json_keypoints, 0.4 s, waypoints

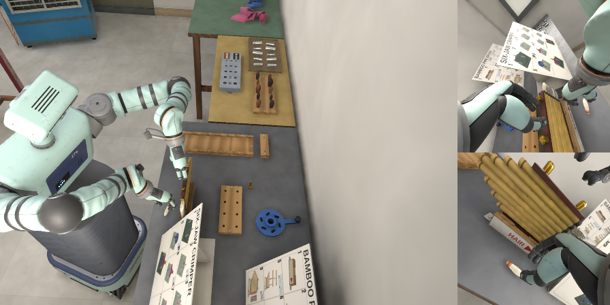R 459 63 55, -1 3 -100, 98 19 -1, 24, tips 12 21 104, 17 58 106, 3 58 105. L 500 125 203, -5 6 -100, -72 69 7, 22, tips 12 -22 105, 18 -56 106, 4 -56 105. Base. Camera 837 -374 1063, -20 59 -78, 93 37 5
{"right": {"points": [460.5, 59.3, 174.4, 437.2, 59.1, 54.6, 480.8, 67.7, 54.4], "thumb": [12.4, 20.7, 104.5], "index": [17.4, 57.5, 105.6], "middle": [3.3, 57.9, 105.3]}, "left": {"points": [505.0, 118.2, 323.0, 484.6, 139.5, 204.8, 514.6, 110.9, 201.8], "thumb": [12.5, -22.0, 104.7], "index": [18.0, -56.2, 105.5], "middle": [3.9, -56.2, 105.3]}, "base": [0.0, 0.0, 0.000]}

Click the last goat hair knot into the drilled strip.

{"right": {"points": [460.4, 57.6, 173.9, 437.3, 57.7, 54.1, 480.6, 66.4, 53.9], "thumb": [12.6, 20.7, 104.5], "index": [18.2, 57.5, 105.6], "middle": [3.4, 58.0, 105.3]}, "left": {"points": [515.9, 125.9, 301.5, 497.4, 149.1, 183.3, 524.1, 117.4, 180.2], "thumb": [12.3, -22.1, 104.7], "index": [18.0, -56.9, 105.5]}, "base": [0.0, 0.1, 0.000]}
